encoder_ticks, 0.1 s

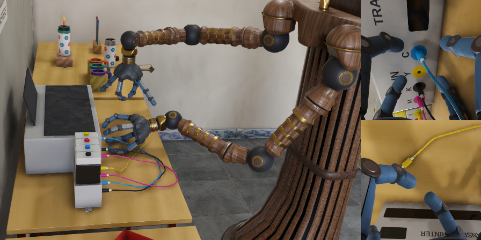R joints 58 80 -86 92 80 -94 -10, 721 -407 124, 0 0 -100, 73 68 0, 25, tips 0 -23 163, 146 0 158, 0 22 163, -143 0 160. L joints -14 27 -35 81 -45 -52 106, 852 -166 56, 97 -8 -24, -23 -69 -69, 85, tips 0 54 180, 49 0 179, 0 -51 180, -52 0 179. Torso joints 341. Base. Camera 1213 1594 959, -33 -85 -41, -94 32 9
2711,2959,1074,3095,2957,974,1933,25,0,-23,163,146,0,158,0,22,163,-143,0,160,1889,2352,1652,2970,1534,1457,3253,85,0,54,180,49,0,179,0,-51,180,-52,0,179,341,0,0,2048

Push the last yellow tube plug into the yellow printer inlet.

2721,2939,1052,3062,2936,1001,1910,26,0,-23,163,146,0,158,0,22,163,-147,0,157,1894,2345,1644,2997,1540,1440,3238,95,0,59,178,56,0,179,0,-57,179,-57,0,179,340,0,0,2048
